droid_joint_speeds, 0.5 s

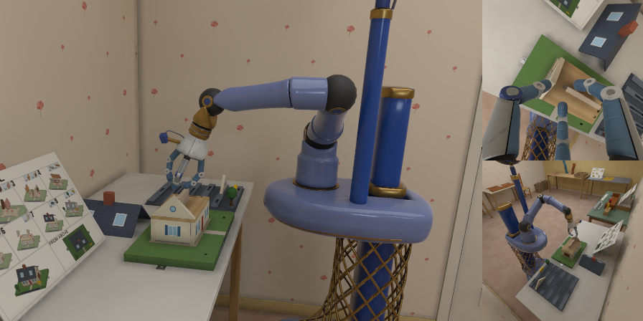R joints 81 -63 90 112 70 59 72, 466 273 188, 37 1 -93, 7 -100 1, 41, tips 0 -29 147, 25 14 146, -25 14 146. Torso joints 562. Base. Camera 157 1310 522, 12 -96 -24, -99 -14 5

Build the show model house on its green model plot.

[-0.06, 0.14, -0.25, 0.29, -0.32, -0.14, -0.78, 0.71, 0.000, 0.000, 0.000, 0.000, 0.000, 0.000, 0.000, 0.000, 0.000, -0.002, 0.000, 0.000, 0.000]
